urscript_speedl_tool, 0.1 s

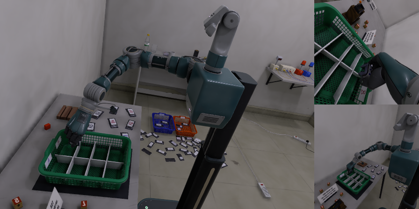R -217 652 716, -31 95 6, -1 5 -100, 21, tips 15 21 124, 15 71 126, 6 43 71, -10 41 65, -21 39 58. Base. Camera 784, 10 49 87, 98 -21 0

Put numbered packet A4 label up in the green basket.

speedl(in_tool([-0.067, 0.167, 0.090, 0.01, -0.04, -0.16]), a=5)
rq_move(207)
set_thumb([0.000, 0.000, 0.000])
set_index([0.000, 0.000, 0.000])
set_middle([0.000, 0.000, 0.000])
set_ring([0.000, 0.000, 0.000])
set_little([0.000, 0.000, 0.000])
set_base([0.000, 0.000, 0.00])
